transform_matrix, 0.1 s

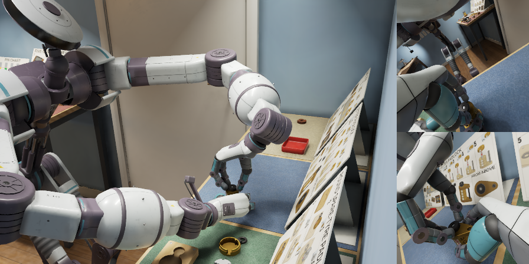R 709 126 34, -42 78 -47, 87 49 3, 28, tips 21 32 153, 29 80 154, 5 81 154. L 706 126 90, -3 -1 -100, 99 14 -3, 22, tips 22 -34 153, 34 -76 154, 8 -77 153. Camera 1203 -790 726, -51 76 -40, 84 54 -5
right matrix: -0.246 0.873 -0.421 0.709 0.395 0.487 0.779 0.126 0.885 0.025 -0.465 0.034; gripper: 0.028; thumb: 0.021 0.032 0.153; index: 0.029 0.080 0.154; middle: 0.005 0.081 0.154
left matrix: -0.142 0.989 -0.033 0.706 0.990 0.141 -0.013 0.126 -0.009 -0.034 -0.999 0.090; gripper: 0.022; thumb: 0.022 -0.034 0.153; index: 0.034 -0.076 0.154; middle: 0.008 -0.077 0.153

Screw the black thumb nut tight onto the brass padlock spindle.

right matrix: -0.242 0.873 -0.424 0.709 0.397 0.488 0.777 0.127 0.885 0.019 -0.465 0.035; gripper: 0.013; thumb: 0.027 0.065 0.142; index: 0.029 0.059 0.147; middle: 0.006 0.072 0.151
left matrix: -0.344 0.938 -0.030 0.706 0.939 0.344 -0.011 0.127 0.000 -0.032 -0.999 0.093; thumb: 0.022 -0.035 0.152; index: 0.034 -0.077 0.154; middle: 0.008 -0.079 0.153
